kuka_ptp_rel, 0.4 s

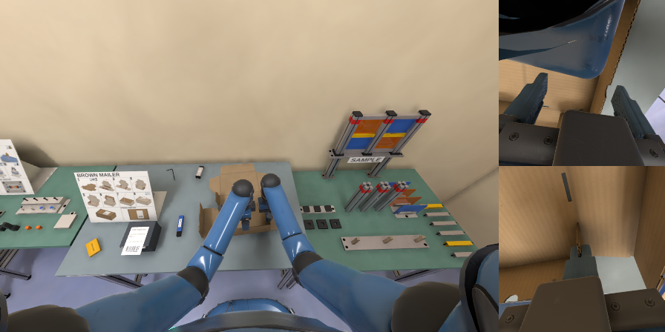R joints -13 17 79 2 -107 9, 487 -112 54, -19 -2 -98, 7 -100 0, 2. L joints -29 16 89 0 -104 -58, 474 -2 93, 0 -1 -100, -100 -6 0, 89. Torso joints 796. Base. Camera 105 -4 869, 65 -3 -76, -5 -100 0

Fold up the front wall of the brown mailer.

R: PTP_REL {A1 0.01, A2 -0.09, A3 0.13, A4 0.00, A5 -0.01, A6 -0.01}
R: GRIP(0.1)
L: PTP_REL {A1 -0.25, A2 -0.27, A3 -10.92, A4 -0.03, A5 11.21, A6 0.17}
